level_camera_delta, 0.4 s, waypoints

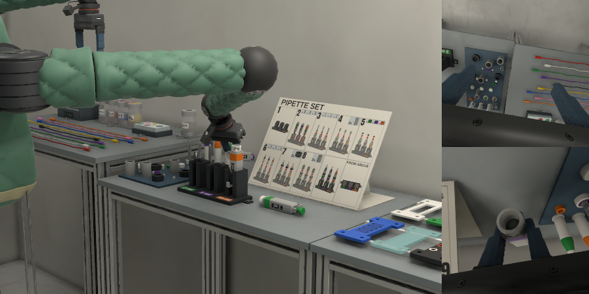R 45 509 2322, 29 85 44, -84 1 54, 29. L -411 179 2313, 0 100 0, -65 0 76, 110. Camera 591, 0 20 98, 100 0 0

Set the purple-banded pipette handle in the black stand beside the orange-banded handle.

R483444444456454518471 L500500501
